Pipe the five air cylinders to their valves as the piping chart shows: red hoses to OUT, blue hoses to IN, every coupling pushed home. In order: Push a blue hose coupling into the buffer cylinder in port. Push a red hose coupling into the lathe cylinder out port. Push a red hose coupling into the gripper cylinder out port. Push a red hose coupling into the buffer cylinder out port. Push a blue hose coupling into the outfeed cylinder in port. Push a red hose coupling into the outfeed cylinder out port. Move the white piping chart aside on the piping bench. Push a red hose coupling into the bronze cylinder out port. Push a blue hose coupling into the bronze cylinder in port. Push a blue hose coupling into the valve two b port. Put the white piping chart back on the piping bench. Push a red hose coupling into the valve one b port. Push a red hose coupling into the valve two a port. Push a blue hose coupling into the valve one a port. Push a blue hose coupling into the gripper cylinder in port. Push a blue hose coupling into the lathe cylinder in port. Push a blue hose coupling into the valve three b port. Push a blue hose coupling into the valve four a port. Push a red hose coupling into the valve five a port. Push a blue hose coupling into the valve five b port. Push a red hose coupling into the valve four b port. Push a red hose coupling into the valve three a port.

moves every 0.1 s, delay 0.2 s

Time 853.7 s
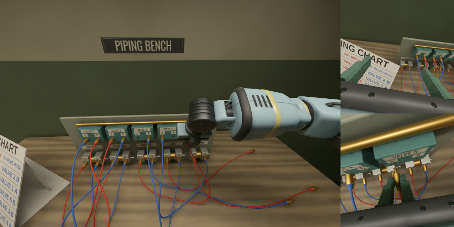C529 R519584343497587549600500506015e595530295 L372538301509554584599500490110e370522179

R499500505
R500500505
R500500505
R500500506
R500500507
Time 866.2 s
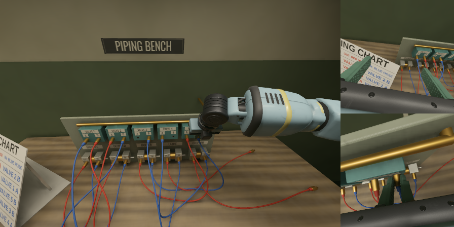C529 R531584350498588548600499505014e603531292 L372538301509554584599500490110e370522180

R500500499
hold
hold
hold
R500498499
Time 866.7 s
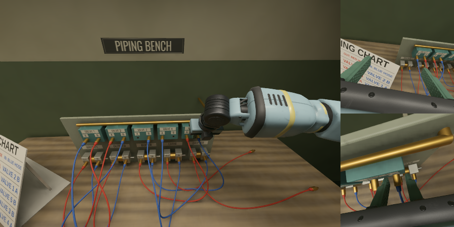C529 R532584350497587549600500505034e604531291 L372538301509554584599500490110e370522180

R500489494
R503481489500501500500e504487494
R517479483500505500500e513484487
R532484480500510500500
R544497484500514500500
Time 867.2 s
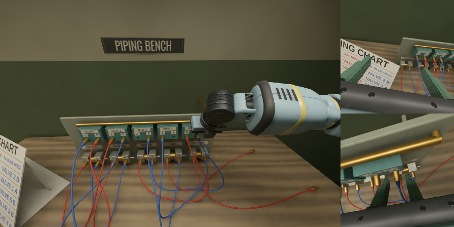C529 R535577345499587550600500502034e607526287 L372538301509554583599500490110e370522179

R551511489500516500500
R553518492499517500500
R553518492499517500500e528512477
R553518492500517500500e525510476
R553518491500517500500e524511475
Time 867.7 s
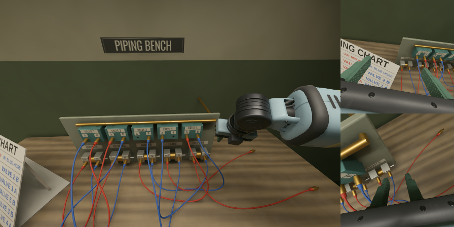C529 R561582338512587548596501473034e623531276 L372538301509554584599500490110e370522179

R553519491500517500500e522513475
R553518492500517499500
R552518492500517499500
R552518491500517500500
R552518490500517500500
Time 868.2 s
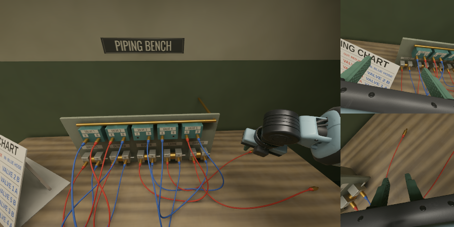C529 R590592334527587542583501444034e635538262 L372538301509554584599500490110e370522179

R553518491500517500500e512509477
R553518491500517500500
R552517491501517499500
R551518490500517499500
R552518490500517500500
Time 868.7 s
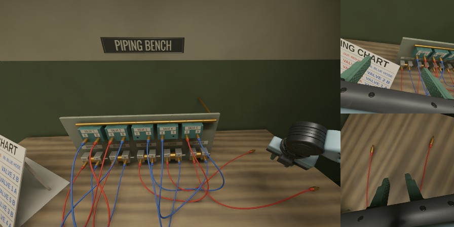C529 R619602329539587531561502420034e642544248 L372538301509554584599500490110e370522179

R552517490500517500500
R551518490500517500500
R550519491500516500500e502502493
R549520491500516499500
R541525492500514499500
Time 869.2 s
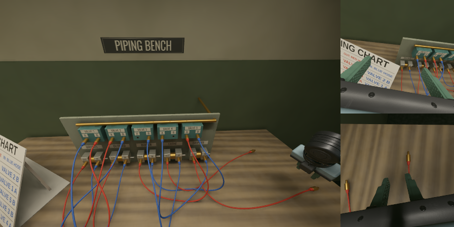C529 R648612324546587517532501405034e644548242 L372538301509554584599500490110e370522179

R529531494500510500500
R515529498
R504524500
R500514500
hold
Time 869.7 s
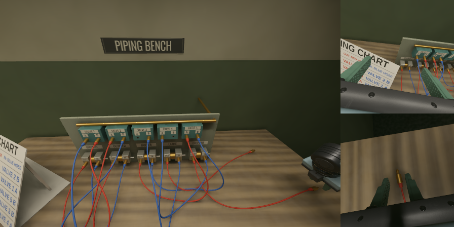C529 R661627321548587510518501402034e643551244 L372538301509554584599500490110e370522179

R499500500
hold
R500501500500500500496
R500508500499499499500
R501514500499498499500
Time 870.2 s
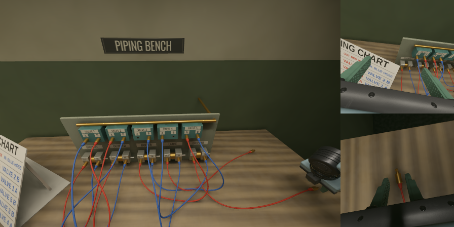C529 R661628321548587510518502402030e643551244 L372538301509554584599500490110e370522180

R501515500499498499500
R500514500
R500509500
R500505500
hold
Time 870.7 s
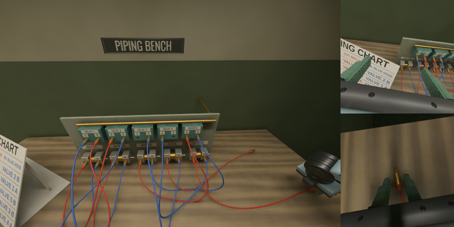C529 R661635321550586510520500402030e643553247 L372538301509554584599500490110e370522179

hold
R500500500500500500470
hold
hold
hold
hold
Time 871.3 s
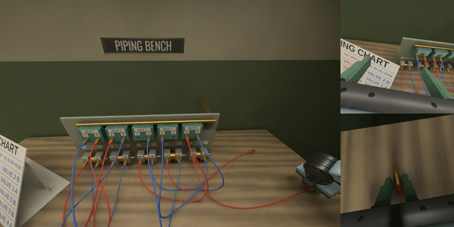C529 R661636321550586510520500402015e642553247 L372538301509554584599500490110e370522180

hold
R500489500
R498476500e503491492
R488465499500497501500
R476461497500493500500
R464466496500490500500
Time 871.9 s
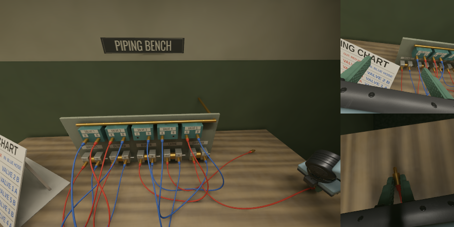C529 R660628321549586511521500402015e644550244 L372538301509554583599500490110e370522179

R455475496500488500500
R450481495500487500500
R449482495499487500500
R449482495499486500500
R448482495500486500500e498493508
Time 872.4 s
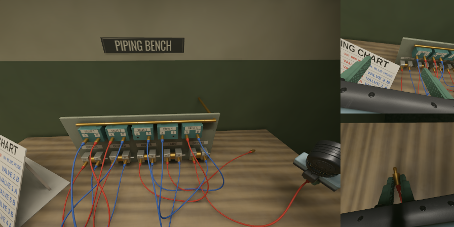C529 R638613318546586521541501409015e645549239 L372538301509554584599500490110e370522179

R448482494500487501500e497491511
R448482495500487501500e495490516
R448484495499486500500
R448483496500486500500
R447483497500486501500
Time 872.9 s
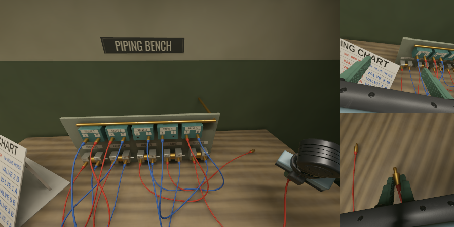C529 R610603315539586532563500422015e643545246 L372538301509554583599500490110e370522179

R447484498500486501500
R447485500500486500500e481484535
R446486501500486500500e477482537
R446486502499486501500e474482536
R446486503499486501500e471482535
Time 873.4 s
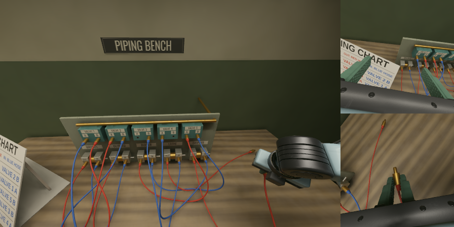C529 R581594314530586541581500442015e634537263 L372538301508554584599500490110e370522179

R446487504500486500500
R446488505500486500500
R446490506500486501500
R445489507500486501500e463488527
R445488506500486501500e461488524
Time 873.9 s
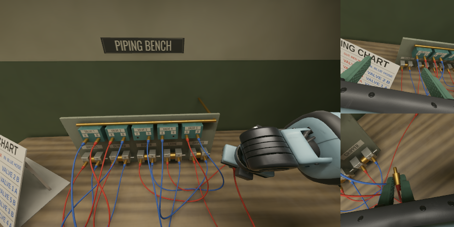C529 R551587316518586547594500465015e615529282 L372538301508554583599500490110e370522179

R446488506500486501500e461488520
R446489506500486501500
R446490507501486500500
R449493515501486500500
R455498523500488501500
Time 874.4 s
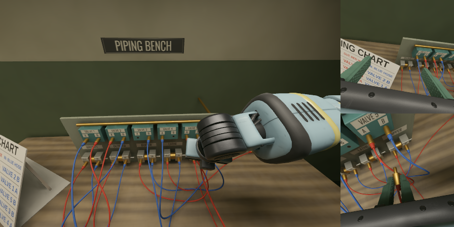C529 R521581320504587550600500491015e593524294 L372538301508554583599500490110e370522180

R471506533500493501500e479508509
R487512538e488509506
R496513534501499500500e495509504
R499510526
R501506514
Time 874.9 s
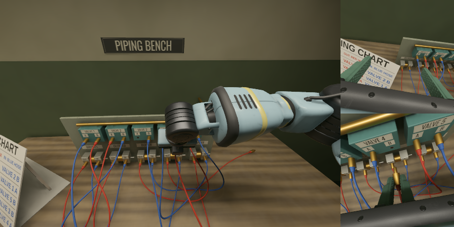C529 R504583335497587550600500505015e582528298 L372538301508554584599500490110e370522179

hold
hold
hold
hold
hold
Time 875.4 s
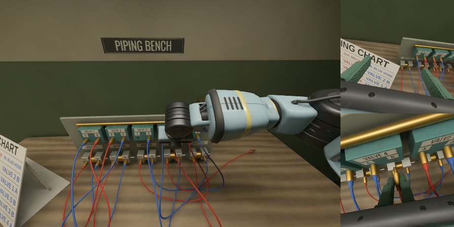C529 R504585340497586551600500506015e581529299 L372538301509554584599500490110e370522180

R500500502
R501500504
R502500505
R502500505
R501500505
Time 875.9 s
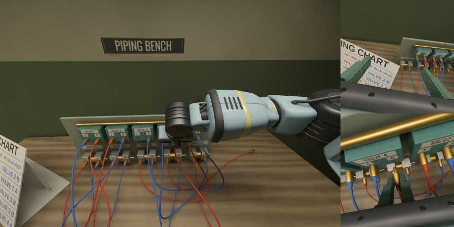C529 R504585341497586551600500506015e581530299 L372538301509554584599500490110e370522180

R500500505
R499500505
R499500506
R500500506
R500500505
